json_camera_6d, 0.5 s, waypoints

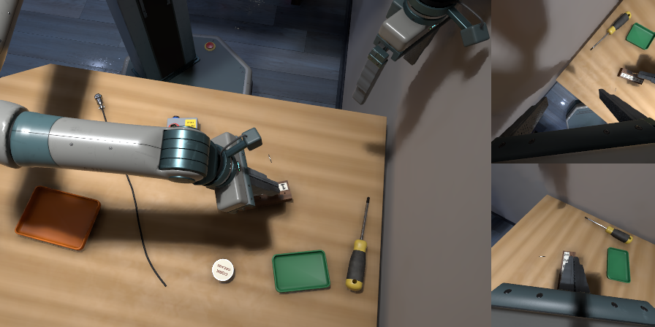R 52 50 784, 55 24 80, 18 90 -39, 1. L 261 -163 728, 0 38 92, -77 58 -25, 128. Camera 1625, 1 -39 -92
{"right": {"position": [0.052, 0.050, 0.784], "rotation": [0.816, -0.358, -0.453, 0.177, 0.902, -0.394], "gripper": 0.001}, "left": {"position": [0.261, -0.163, 0.728], "rotation": [0.634, 0.715, -0.294, -0.773, 0.584, -0.247], "gripper": 0.128}}

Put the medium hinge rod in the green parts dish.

{"right": {"position": [0.076, 0.095, 0.761], "rotation": [0.800, -0.595, 0.082, 0.542, 0.656, -0.525], "gripper": 0.000}, "left": {"position": [0.261, -0.163, 0.728], "rotation": [0.634, 0.715, -0.295, -0.773, 0.583, -0.248], "gripper": 0.128}}
